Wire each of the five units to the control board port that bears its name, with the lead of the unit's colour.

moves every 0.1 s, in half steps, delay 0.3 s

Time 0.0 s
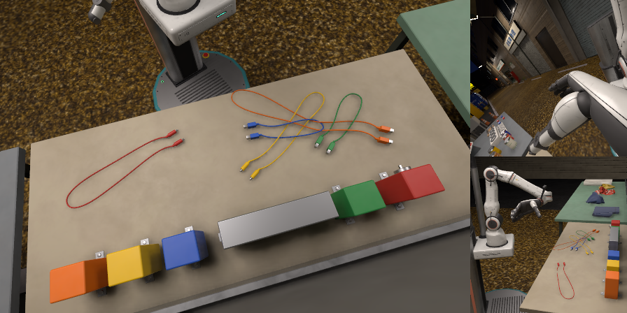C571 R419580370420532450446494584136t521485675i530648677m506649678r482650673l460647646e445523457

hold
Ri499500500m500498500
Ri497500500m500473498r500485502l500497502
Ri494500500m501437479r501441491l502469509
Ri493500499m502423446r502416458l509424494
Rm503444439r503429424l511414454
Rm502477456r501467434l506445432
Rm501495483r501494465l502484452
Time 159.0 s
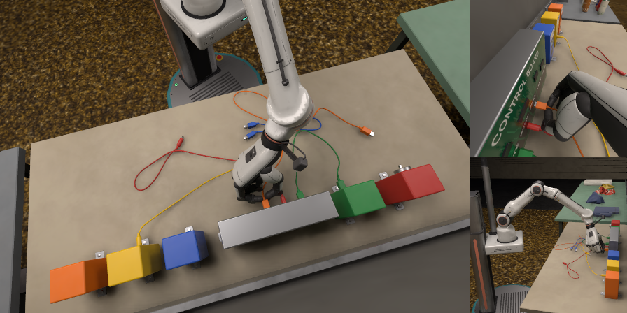C571 R518665273533584456406528483000t523553655i527576655m509561601r486557589l470556580e493555394

Rm500500496r499501496l500501497
hold
Rm500501496r500501497l500501497
R508492483
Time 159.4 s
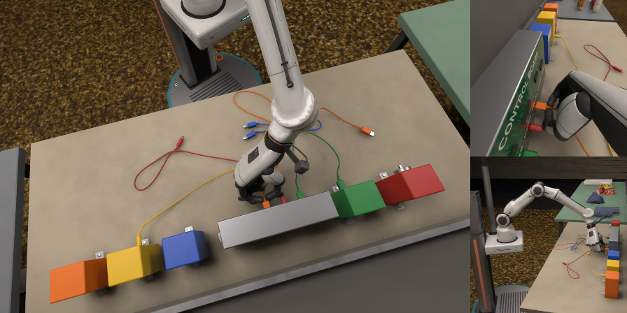C571 R518666272532583454405528486000t522553655i527576655m509561595r486558585l470558576e493556393

R504492491499492503500
R501494497499488503500m500502498r500502498
R498496501500488500500
R498496504500492500500t506527483i505476485l500500499
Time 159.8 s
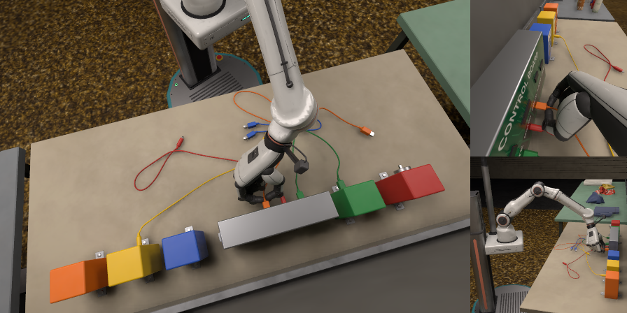C571 R518666272532583454405528486000t522553655i527576655m509562591r486558581l469559573e493556394

R498494504501496502500
hold
hold
Rt505526484i505478486m500500501r499501500l500500501
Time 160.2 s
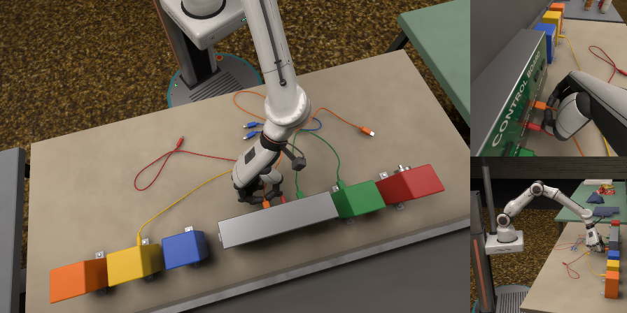C571 R518666272535583456407528478000t524553656i527575655m509564589r486560580l469559572e492553395

Rt502514490i502490493m500497504r499500504l501499504
Rt501497498i499508500m500498511r500498506l501498505
Rt501488501i498516502r500497511l501498507
Rt500486501i497518502m500500507r500499506
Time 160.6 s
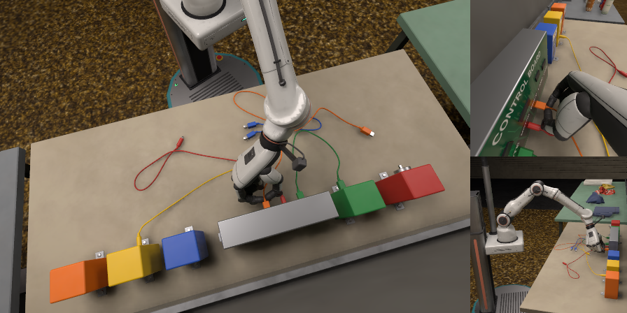C571 R518666273535583457407528478000t524553656i527575655m509563590r486560581l469559573e492553395

R499498503t500490500m500500503r500500503
Rt500497499i500503500m499500503r500500503l500500502
Ri500499500m499500505l500500502
Rt500501500r500500503l500500502
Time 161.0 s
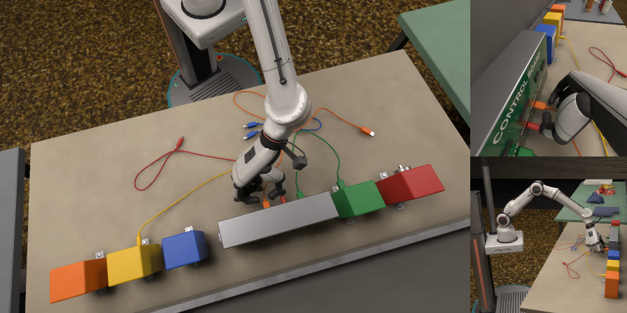C571 R518665273535583457406528478014t524542656i524592657m509562600r486558590l469557580e492553395

Rr500499502l501500502
R498488504
R497468507l501499501
R497446521498502501500l501499501
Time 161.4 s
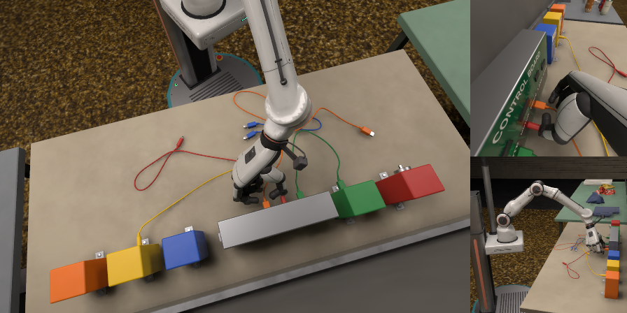C571 R518665273535583457406528478015t525541655i524593657m508561605r486558593l469557583e492553395

R496434547499510506500
R501436570498518508500
R511450587499524510500
R517468595500528514500
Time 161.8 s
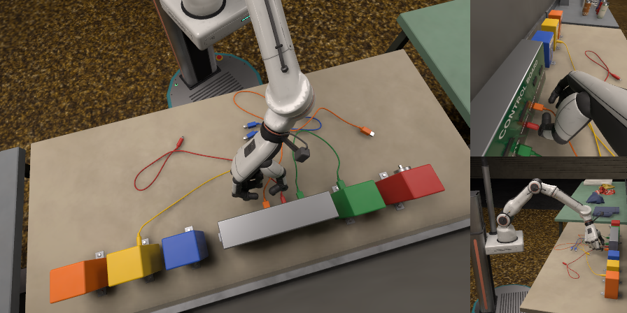C571 R517655278532583455405526481015t525541655i524593657m508561605r486557594l470556584e491547401

R519484596501532516500
R521496595502534515500
R517508593502532515500
R515520592502532515500
